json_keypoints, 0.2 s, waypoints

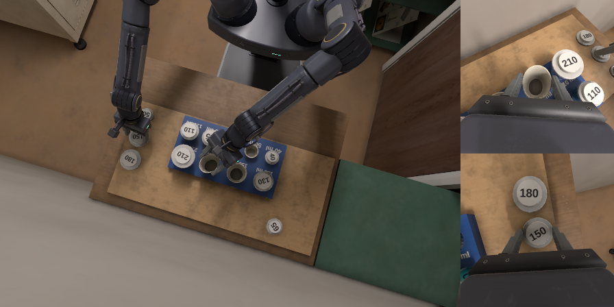R 636 -341 42, 33 -5 -94, -13 -99 0, 62. L 663 -53 115, 54 -41 -73, -61 -79 0, 60. Base. Camera 761 45 1119, -15 -4 -99, -29 96 0
{"right": {"points": [595.7, -335.1, 155.0, 641.3, -300.1, 42.0, 630.5, -381.1, 42.1]}, "left": {"points": [598.3, -3.8, 203.0, 639.2, -85.0, 115.2, 687.6, -21.9, 115.4]}, "base": [0.0, 0.0, 0.000]}

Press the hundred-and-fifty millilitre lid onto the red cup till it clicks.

{"right": {"points": [596.7, -336.4, 144.8, 642.0, -302.9, 31.9, 631.8, -380.0, 31.8]}, "left": {"points": [599.6, -4.8, 192.6, 641.1, -86.1, 105.4, 688.6, -24.2, 105.2]}, "base": [-0.1, -0.1, 0.000]}
